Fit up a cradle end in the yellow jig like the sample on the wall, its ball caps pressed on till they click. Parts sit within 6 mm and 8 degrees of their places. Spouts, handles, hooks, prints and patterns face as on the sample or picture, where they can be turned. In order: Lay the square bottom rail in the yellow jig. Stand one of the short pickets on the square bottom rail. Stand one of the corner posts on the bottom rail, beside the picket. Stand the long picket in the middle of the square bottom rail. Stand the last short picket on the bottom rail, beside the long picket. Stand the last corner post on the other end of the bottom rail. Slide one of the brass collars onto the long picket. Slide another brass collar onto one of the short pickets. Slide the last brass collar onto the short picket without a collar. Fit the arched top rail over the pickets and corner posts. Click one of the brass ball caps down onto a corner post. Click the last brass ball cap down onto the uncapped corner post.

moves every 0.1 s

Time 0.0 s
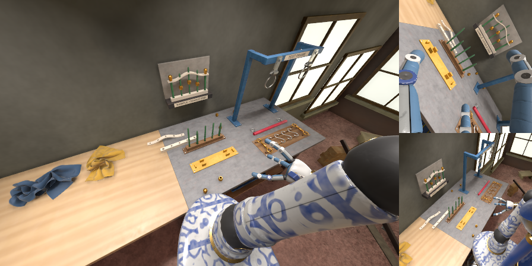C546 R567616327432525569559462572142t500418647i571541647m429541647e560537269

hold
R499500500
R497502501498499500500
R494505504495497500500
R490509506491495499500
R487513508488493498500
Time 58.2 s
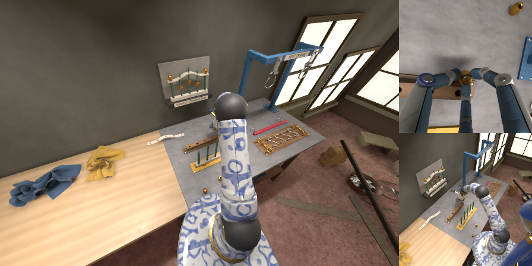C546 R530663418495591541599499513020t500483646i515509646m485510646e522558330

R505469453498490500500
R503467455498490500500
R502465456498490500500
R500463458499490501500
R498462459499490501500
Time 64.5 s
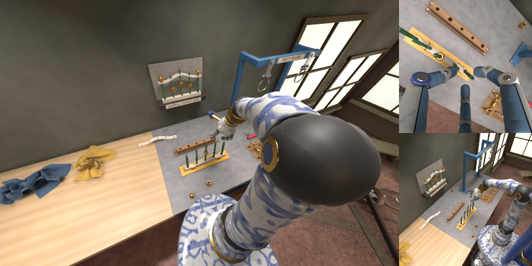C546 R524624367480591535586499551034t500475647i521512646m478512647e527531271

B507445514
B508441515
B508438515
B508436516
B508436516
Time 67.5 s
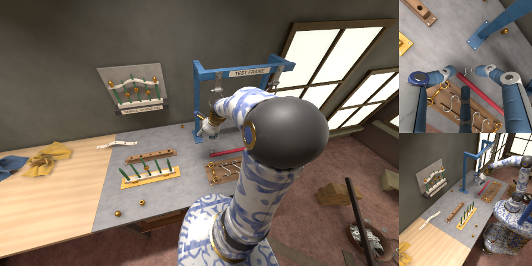C546 R506632376482592535588499547040t500472647i524514646m475514647e526532282

R464533525501503501500
R466532528501503501500
R468530532501503500500
R470528535501503500500
R471526538501503500500
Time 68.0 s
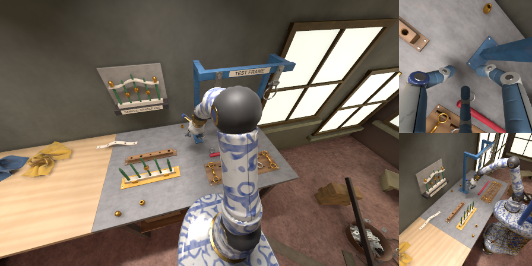C546 R490648392484592536591500542040t500472647i524514646m475514647e517540304

R472524541501504501500
R473522542501504501500
R475520544501504500500
R476518546501503500500
R477516548501503500500
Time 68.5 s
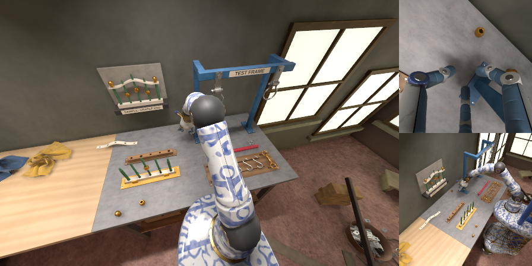C546 R476659414486592537593500536040t500472647i524514646m475514647e504555323

R478515548501503500500
R479514548501503500500
R481514546502503501500
R486513536
R491510524
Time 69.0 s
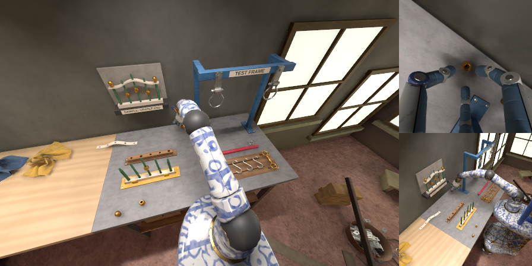C546 R467666435487592538595500532040t500472647i524514646m475514647e496578337

R496505512
R499502505
hold
hold
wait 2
R501504502
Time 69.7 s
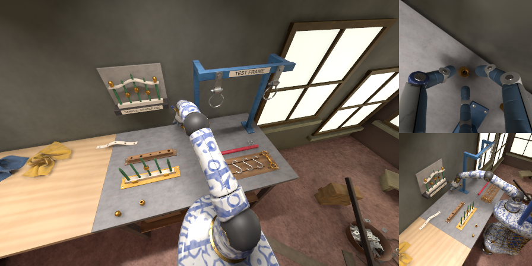C546 R466667438487591539595500532040t500472647i524514646m475514647e496582339

R501510504t500502500i498499500m502499500
R500516505t500504499i496498499m505497499
R500518503t500502500i499499500m502499500
R500516501
R500513500
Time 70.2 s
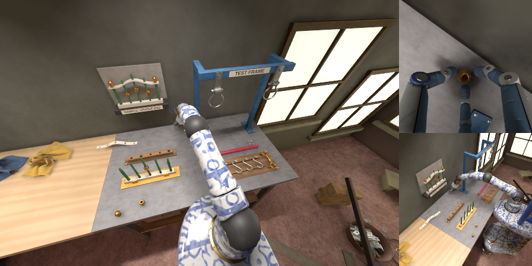C546 R467675439487591538595500532035t500474647i522513646m478512647e496588342

R500507500
hold
R500501500
Rm498501501
Rt500503500i498499501m501499501
Rt500506500i496498501m503498501
Ri496498500m503498500
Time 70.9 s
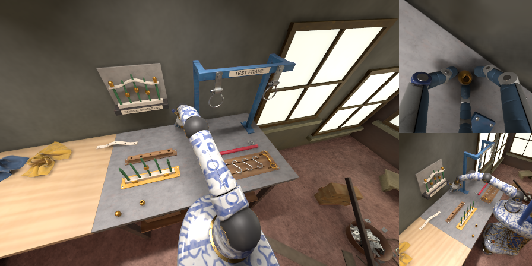C546 R467676439487591539595500532031t500477647i522512647m480512647e496589342

Rt500506500i494497500m504497500
Rt500506500i494497499m504497500
Rt500506500m499500500
Rt500500499m499500500
Rt500504498i495497498m505497498
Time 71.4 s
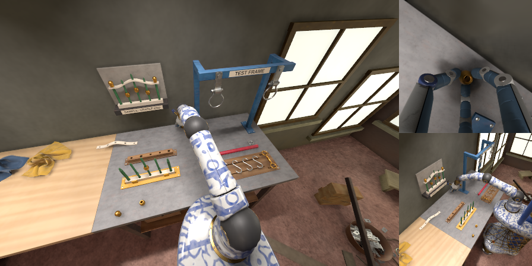C546 R466677439487591539595500532023t500482648i516510647m482511647e496589342

Rt500507496i491494495m510494495
Ri492494496m510494496
R500499499m508495496
R501494497
R501488493i492495496
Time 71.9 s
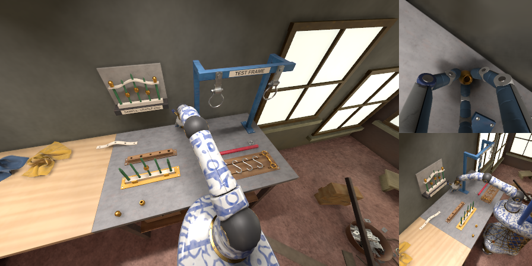C546 R467676439487591539595500532020t500482647i516509647m484509646e496588341

R501483480499498499500
R501481466499495499500
R500480456499493500500t500507497i491494496m509496496
R498480450499493500500t500508496i490494495m510495495
R497479449499492500500t500509496i489493494m511494495
